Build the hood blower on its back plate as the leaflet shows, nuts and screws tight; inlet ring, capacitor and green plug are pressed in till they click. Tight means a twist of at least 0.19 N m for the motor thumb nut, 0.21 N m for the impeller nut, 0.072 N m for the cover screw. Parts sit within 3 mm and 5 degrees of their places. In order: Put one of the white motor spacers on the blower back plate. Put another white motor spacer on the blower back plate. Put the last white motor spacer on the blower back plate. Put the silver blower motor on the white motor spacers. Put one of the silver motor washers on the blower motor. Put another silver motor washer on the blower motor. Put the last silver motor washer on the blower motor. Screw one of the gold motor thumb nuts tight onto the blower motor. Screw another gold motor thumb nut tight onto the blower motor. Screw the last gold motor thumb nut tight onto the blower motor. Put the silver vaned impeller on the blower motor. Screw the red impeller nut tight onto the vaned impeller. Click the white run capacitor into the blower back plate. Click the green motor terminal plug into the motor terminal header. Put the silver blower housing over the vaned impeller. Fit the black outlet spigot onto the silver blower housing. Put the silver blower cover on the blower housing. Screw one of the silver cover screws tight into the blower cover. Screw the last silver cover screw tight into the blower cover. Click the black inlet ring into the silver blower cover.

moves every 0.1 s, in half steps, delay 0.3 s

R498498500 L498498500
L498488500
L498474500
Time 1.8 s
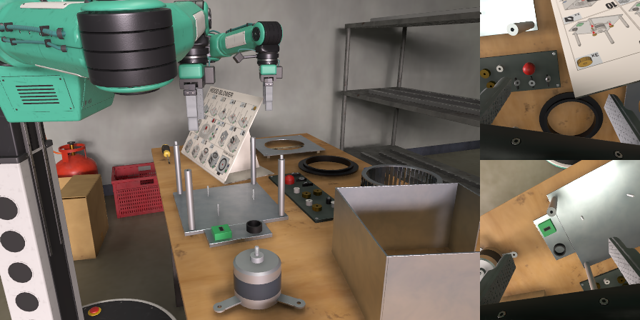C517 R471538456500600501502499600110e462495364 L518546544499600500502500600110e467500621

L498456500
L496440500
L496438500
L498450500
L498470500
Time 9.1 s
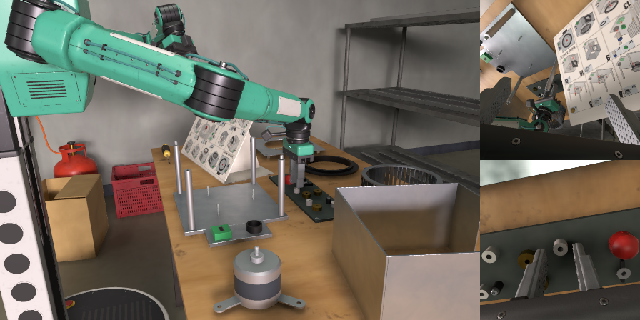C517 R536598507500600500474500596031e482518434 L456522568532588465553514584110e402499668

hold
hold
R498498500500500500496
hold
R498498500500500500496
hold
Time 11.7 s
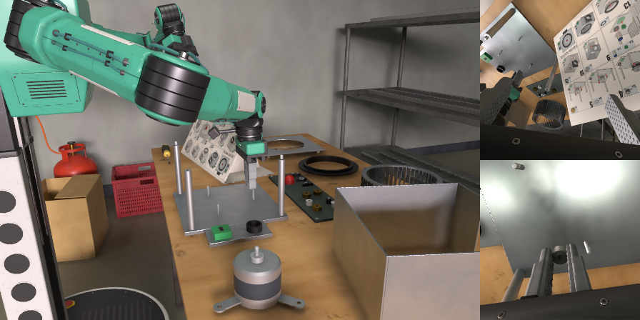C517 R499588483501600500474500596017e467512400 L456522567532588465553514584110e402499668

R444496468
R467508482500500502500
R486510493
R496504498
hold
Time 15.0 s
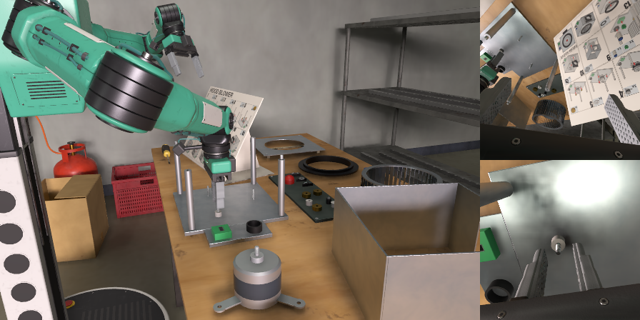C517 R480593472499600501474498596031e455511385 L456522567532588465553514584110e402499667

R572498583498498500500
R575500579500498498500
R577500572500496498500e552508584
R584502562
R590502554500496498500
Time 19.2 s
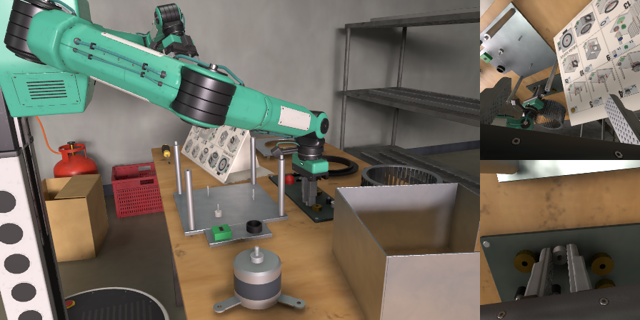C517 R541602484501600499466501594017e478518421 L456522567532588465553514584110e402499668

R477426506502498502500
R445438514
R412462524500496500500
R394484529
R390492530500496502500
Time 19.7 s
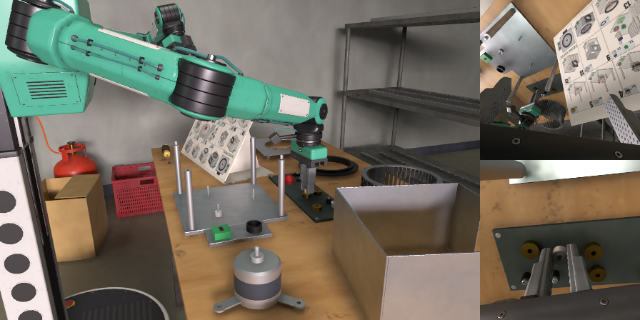C517 R539591485501600500466500594017e478513417 L456522567532588465553514584110e402499668

R390496530500496502500
R390496530500496502500
R390494530500496502500
R390494530500496502500
R390496530500496500500
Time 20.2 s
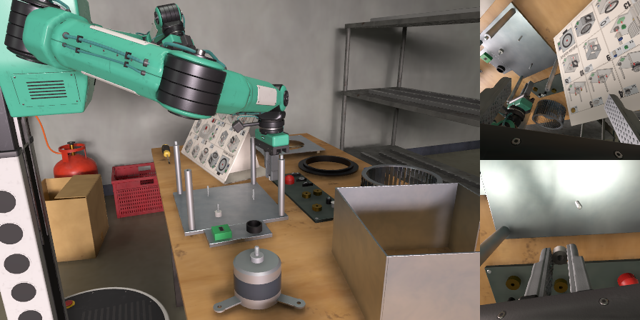C517 R513585492501600500463501593017e474512409 L456522567532588465553514584110e402499668

R392496530500496500500e503510510
R400494529500496500500e507510517
R412496524500496502500
R439506518
R465514510
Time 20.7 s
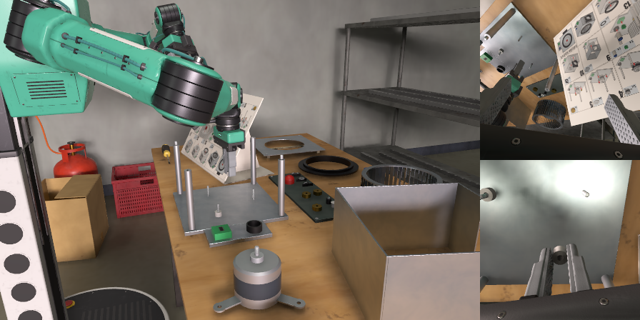C517 R484584500501600500459500591017e472514408 L456522567532588465553514584110e402499667

R486512503
R494504500
hold
hold
R496512498
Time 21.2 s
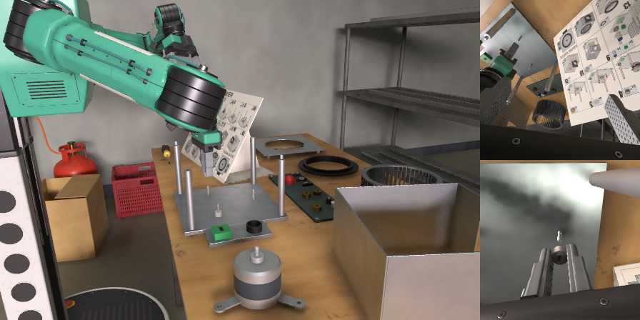C517 R471586504500600500458500591017e473518411 L456522567532588465553514584110e402499667

R496526498
R496534498
R498532498
R498528498
R498524500
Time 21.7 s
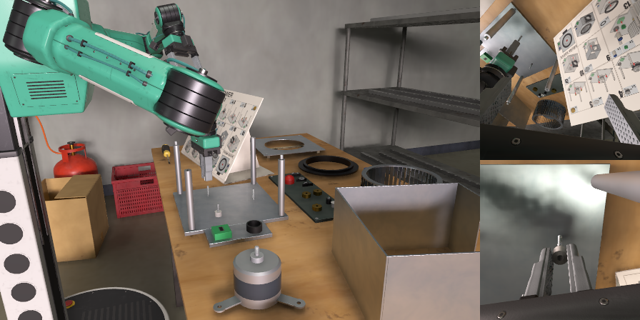C517 R470590503500600500458500591017e473519411 L456522567532588465553514584110e402499667

R498524500
R498524498
R498524498
R498522500
R498512500
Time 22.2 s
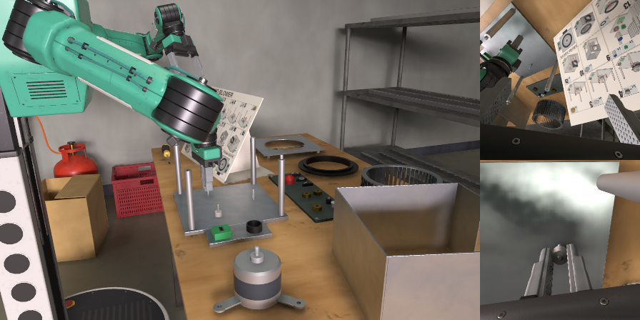C517 R470597503500600500458500591017e472522412 L456522567532588465553514584110e402499667

hold
hold
R498498500500500500511
hold
hold
hold
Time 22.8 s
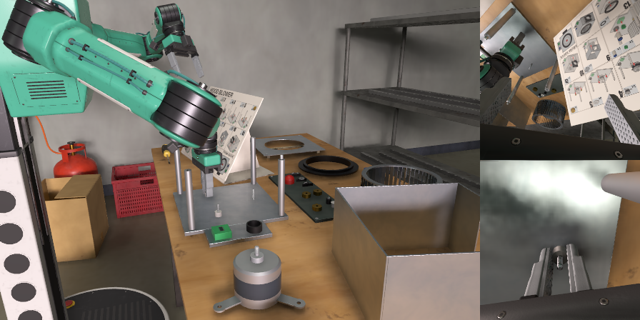C517 R470601503500600500458500591017e471524412 L456522567532588465553514584110e402499668

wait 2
R500482500
R500464498500500498503
R508442497500504498500
R519430493500510500500
R545444487500522500500
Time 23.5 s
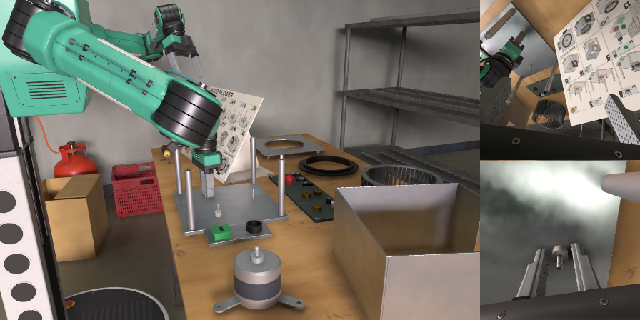C517 R470600503500600500458500591028e471524412 L456522567532588465553514584110e402499667

R568470481500532500500
R580488476500538500500
R582492476500538500500
R580492478500538500500
R580492478500538500500
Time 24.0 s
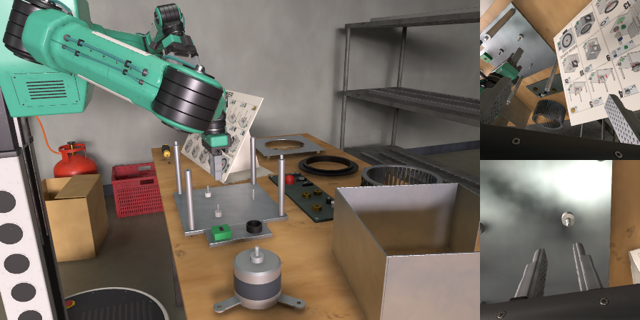C517 R479587501500600500471500596031e472517409 L456522567532588465553514584110e402499668

R580494478500538498500
R580494478500538498500
R580492478500538498500
R580492476500538498500
R578494477500538498500
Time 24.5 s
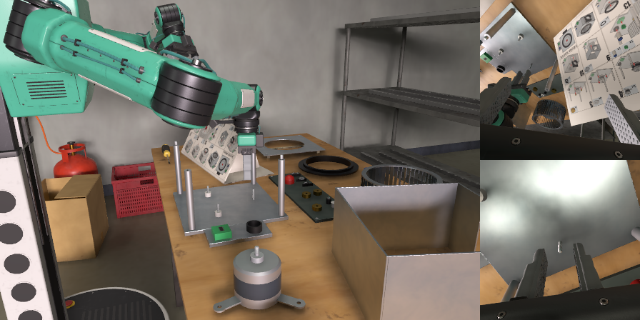C517 R501585495500600500506500600031e472515407 L456522567532588465553514584110e402499668

R580494478500538498500
R580492478500538500500
R580492478500538500500
R580492478500538498500
R578492475500538498500
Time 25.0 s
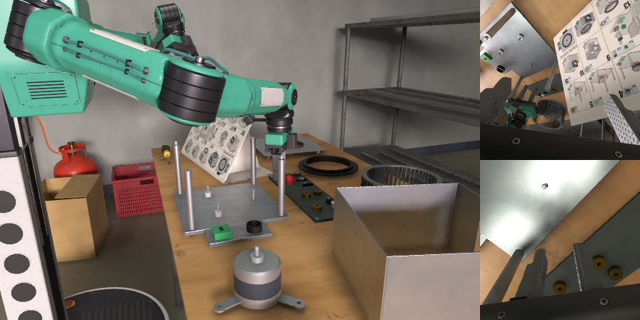C517 R523584489500600500540500591031e474514411 L456522567532588465553514584110e402499668

R578492477500538498500
R578496477500536498500
R570510481500532498500
R555526484500526498500
R531536490498514498500
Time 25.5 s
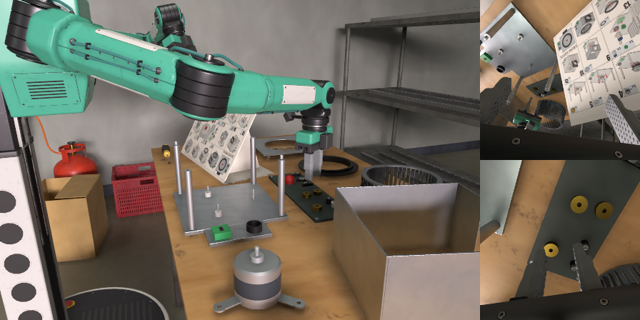C517 R545583483499600500570500572031e478514418 L456522567532588465553514584110e402499668

R508534497
R498520500500500498500
hold
hold
hold
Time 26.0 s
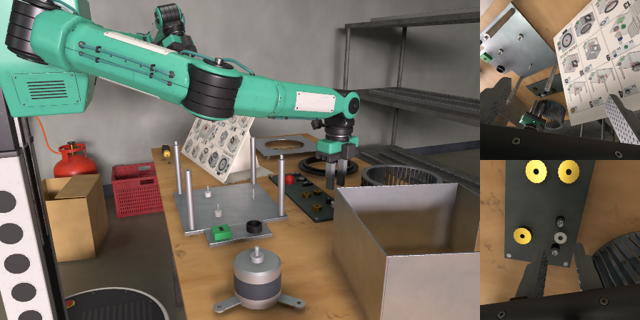C517 R557590480500600500582500557031e481516428 L456522567532588465553514584110e402499668

R498512500
R498528502
R498540502498500500500
R498542502
R498536500
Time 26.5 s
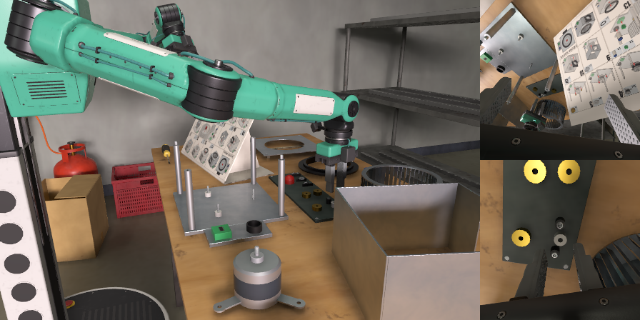C517 R557591480500600500582500557031e481517428 L456522567532588465553514584110e402499668

R498528498
R498514500
hold
hold
R498496498500500498496
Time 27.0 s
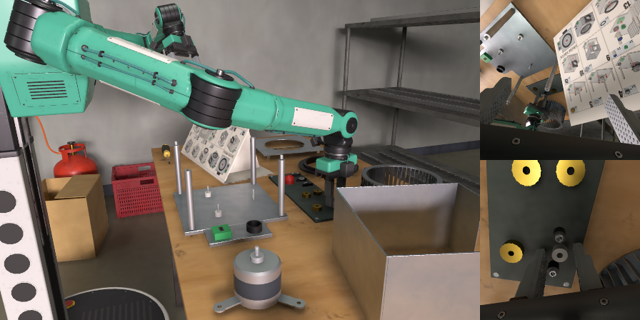C517 R557602480500600499582500557031e480521432 L456522567532588465553514584110e402499668

hold
R496498500500500500496
hold
R498498500500500500496
hold
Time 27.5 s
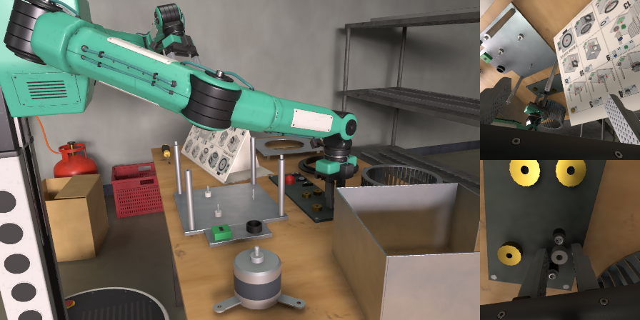C517 R557602480501600500582500557027e480522432 L456522567532588465553514584110e402499668

R498496500500500500496
hold
R498498500500500500496
hold
hold
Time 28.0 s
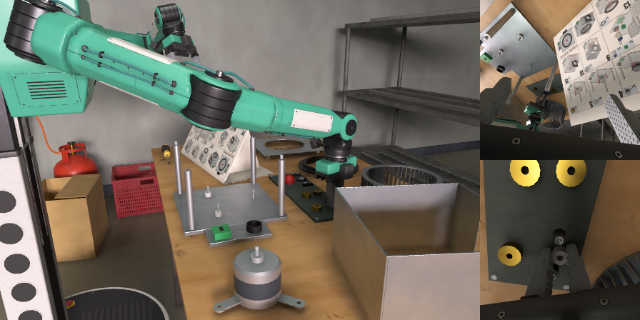C517 R557602480500600499582500557017e480522432 L456522567532588465553514584110e402499668

hold
R498484500
R496468500
R486450503
R467442508
R439454514
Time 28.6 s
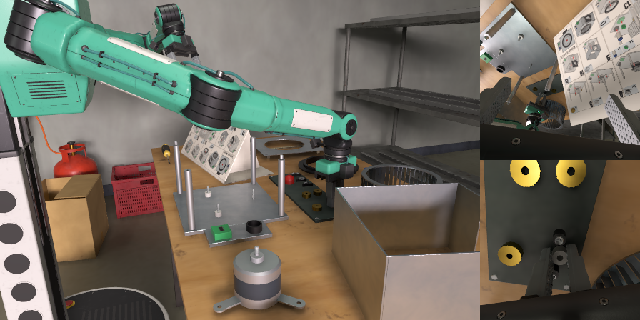C517 R557602480500600499582500557017e480521432 L456522567532588465553514584110e402499668

R416472522
R402482525
R400482527
R400484527
R400486527
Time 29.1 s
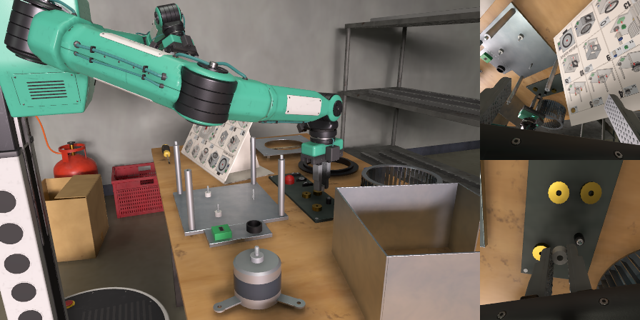C517 R546590483501600499582500557017e478517420 L456522567532588465553514584110e402499668

R400484527
R400484527
R408486526e493498487
R422490521e496498494
R449502514
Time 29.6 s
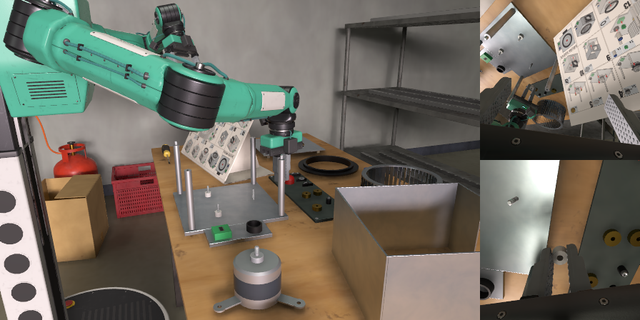C517 R520586490501600500582499557017e473517410 L456522567532588465553514584110e402499668

R471512508
R488510503
hold
hold
hold
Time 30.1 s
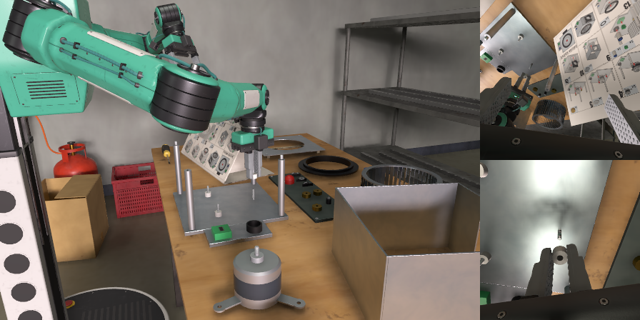C517 R503585494500600500582500557017e471517408 L456522567532588465553514584110e402499667

R500514500
R502528500500500498500
R500534500
R498532500
R498530500
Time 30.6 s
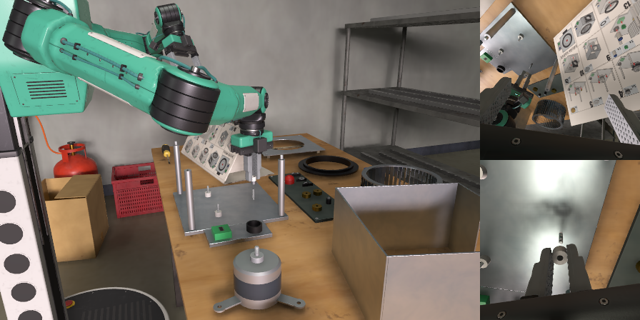C517 R503588495500600500582500557017e471518408 L456522567532588465553514584110e402499667

R500526500
R498524500
R498524500
R498524500
R498522500
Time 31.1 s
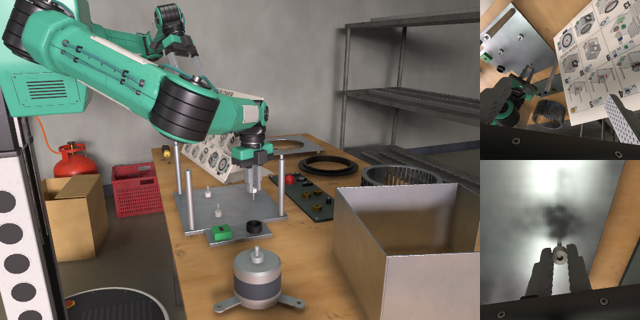C517 R503596495501600500582500557017e470522409 L456522567532588465553514584110e402499667

R498512500
hold
hold
R498498500500500500512
hold
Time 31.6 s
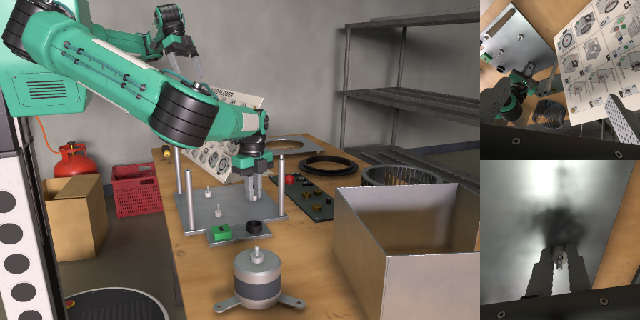C517 R503602495501600500582499557017e470524410 L456522567532588465553514584110e402499667

hold
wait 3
R498482498500500500540
R498464500500500500540
R498438500500500500540
R500420496500500500540
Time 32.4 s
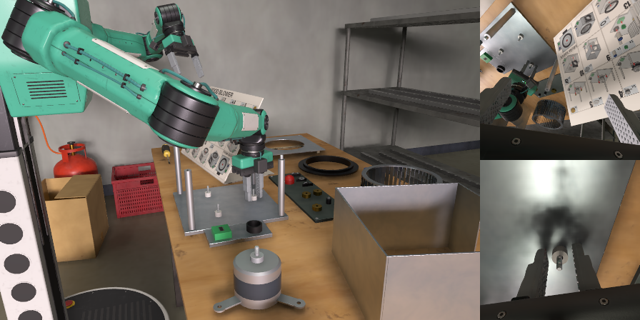C517 R503602495501600500582500557029e470524410 L456522567532588465553514584110e402499667

R511410481500498500533
R521416461500494500500
R537440436500490500500
R548468417500488500500
R549486405500486500500
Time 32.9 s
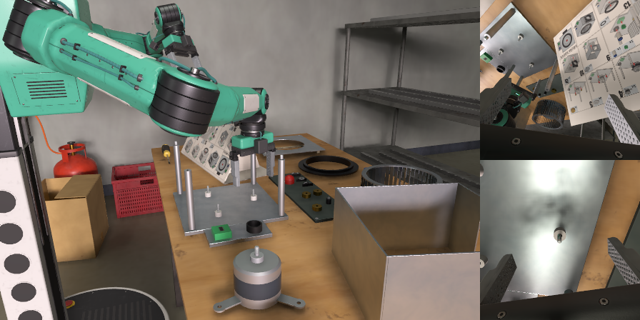C517 R504585493501600500582499558110e471517407 L456522567532588465553514584110e402499667

R543494401500484500500
R531496396500484502500
R524494393500486500500
R512494393500486500500
R504494392500486500500
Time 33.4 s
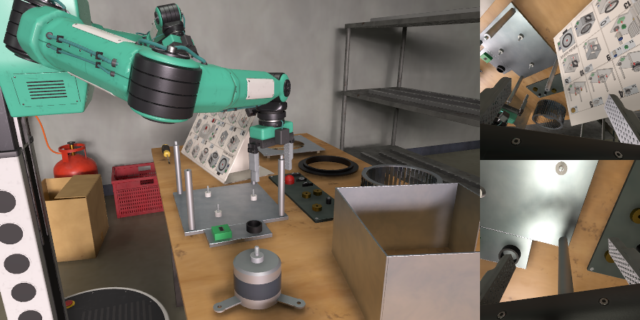C517 R516577472501600500574499567110e464509395 L456522567532588465553514584110e402499668

R494494391500486500500
R486494393498488500500
R475494394498488500500
R469494398500488500500
R463494397500488500500
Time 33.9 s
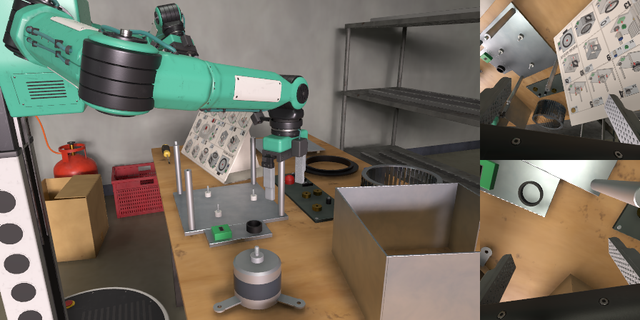C517 R519576444501600500565499576110e451504381 L456522567532588465553514584110e402499668

R457496401500488500500
R451496402500488500500
R448494406500488500500
R452494412500490500500
R457496425500492502500
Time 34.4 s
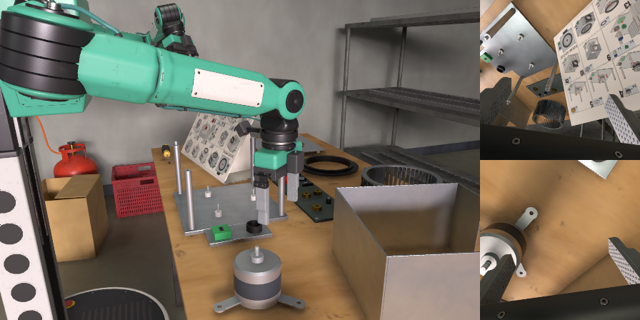C517 R512575416501600500556499583110e434496368 L456522567532588465553514584110e402499668

R470506448
R484514473498498500500
R493512491
hold
hold
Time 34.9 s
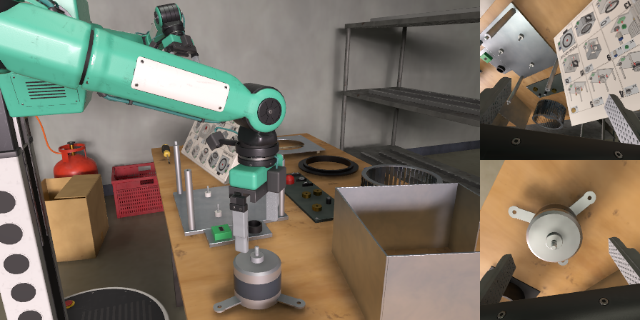C517 R501575395500600501549499587110e419487362 L456522567532588465553514584110e402499668

hold
hold
hold
R500496502
hold
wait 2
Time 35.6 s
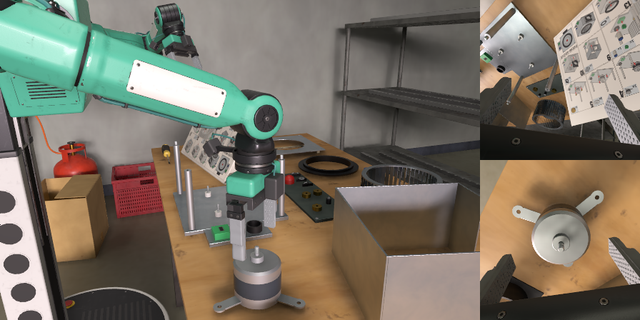C517 R500577393500600500548500588110e419487362 L456522567532588465553514584110e402499667

R498510502
R498528502502500500500
R498548502
R498562502
R498564502
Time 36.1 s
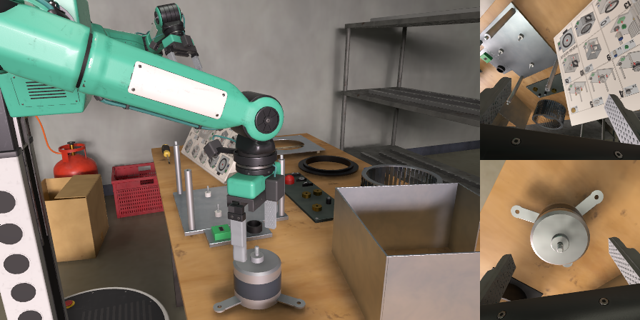C517 R500579394500600500548500588110e419487362 L456522567532588465553514584110e402499667

R498554500
R498540500
R498528502
R498512502
R498502502
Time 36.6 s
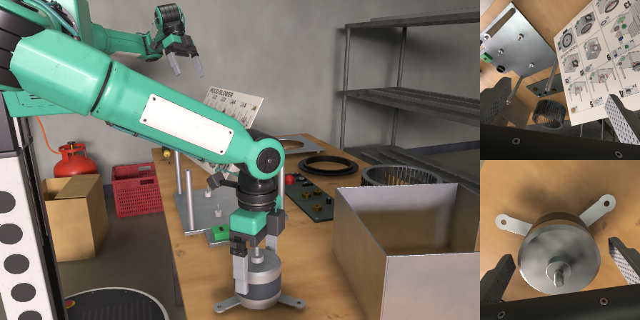C517 R501594394500600501548499588110e424492364 L457522567532588465553514584110e402499667

hold
hold
R498496502500500500460
R498498502500500500460
R498498500498500500460
R498498502500500500460
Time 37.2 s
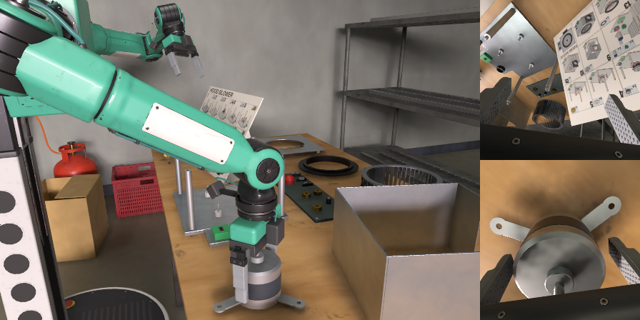C517 R500597394500600501548499588110e425494365 L456522567532588465553514584110e402499668

R498498502500500500490
R498498502498500500490
R498498502500500500490
hold
hold
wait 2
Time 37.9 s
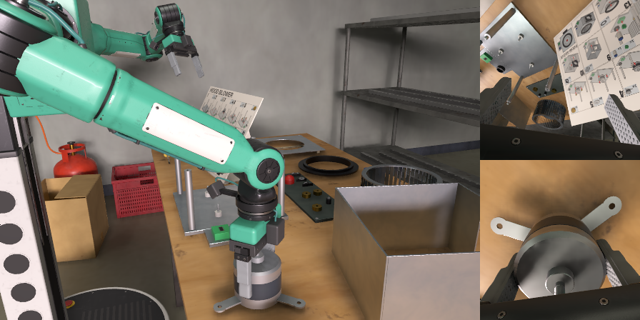C517 R500597394500600501548499588083e425494365 L456522567532588465553514584110e402499667

R498482502
R498466504
R497442518500496498500
R493430540500492498500
R487436569498484498500
R483460595498478500500
R482478607500476500500
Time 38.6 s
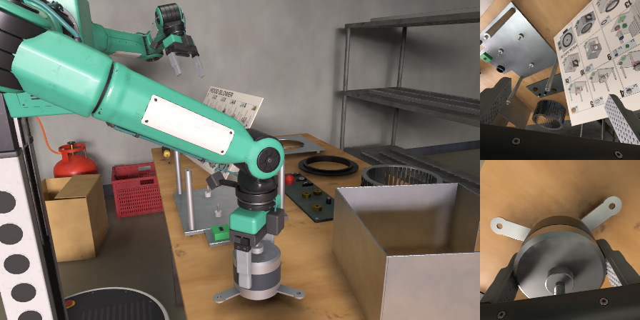C517 R500591396500600501546499589083e424492364 L457522567532588465553514584110e402499668

R484484609502476500500e537518515
R482482607502476500500e543516519
R480480607500476500500
R478482607500476498500
R480482607500476498500
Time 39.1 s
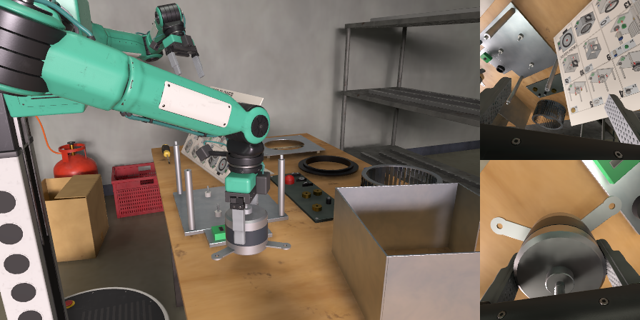C517 R496585420500600500528500596083e428494365 L457522567532588465553514584110e402499668

R480482607500476500500
R480482609500476500500
R480482607500476500500
R480482607502476500500
R480480607502476500500e566528559
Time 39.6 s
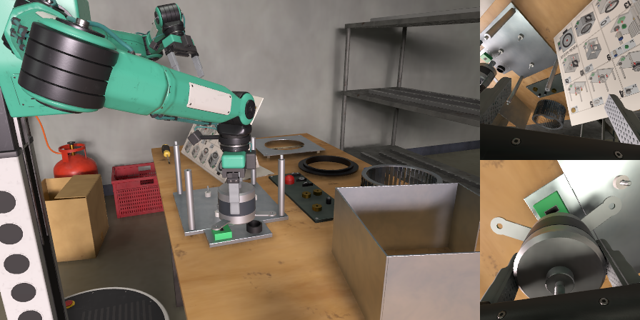C517 R491583448500600500507500600083e440500372 L457522567532588465553514584110e402499668

R481482605500476500500e568526565
R481482599500478500500e563526569
R482482589500480500500e555524568
R485484573500484498500e544518557
R490486553502488498500e531512544
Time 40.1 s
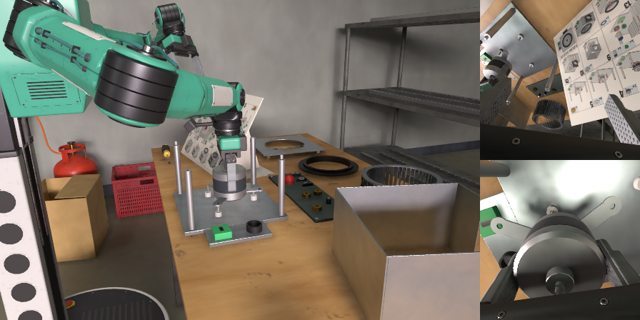C517 R487581476500600500485500599083e457509387 L457522567532588465553514584110e402499667

R494488528e516504523
R495488508500498500500e509498513
Re504496504
hold
hold
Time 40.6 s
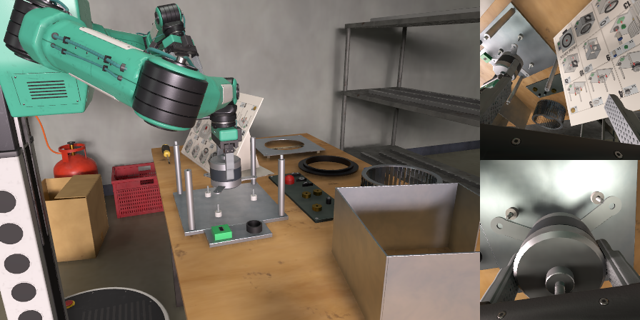C517 R484580490500600501474500597083e466514399 L457522567532588465553514584110e402499668

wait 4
R496502498
R498514498
R498522498500500502500
R498520500
R496516500
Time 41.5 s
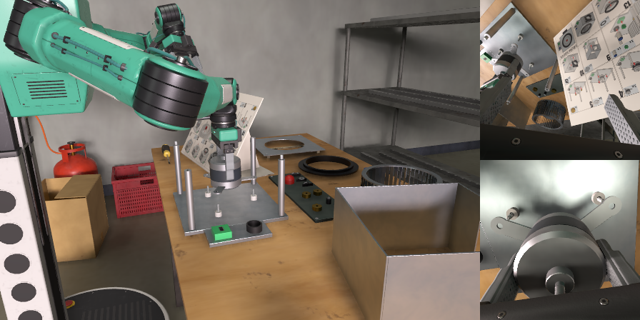C517 R484581490500600500474500597083e466514399 L457522567532588465553514584110e402499668

R496510500
R498508500
R498508500
R498508502
R498506502
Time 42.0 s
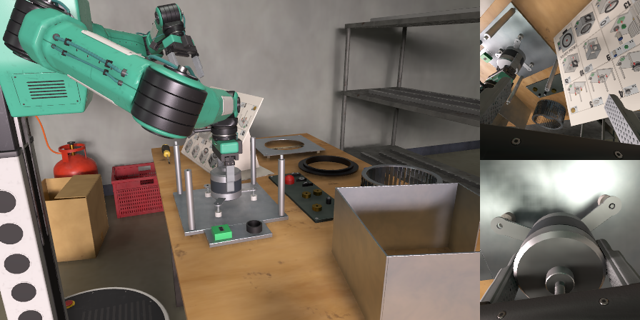C517 R484589489499600500474500597083e465517399 L457522567532588465553514584110e402499668

hold
R496492500
hold
hold
R498498500500500500519
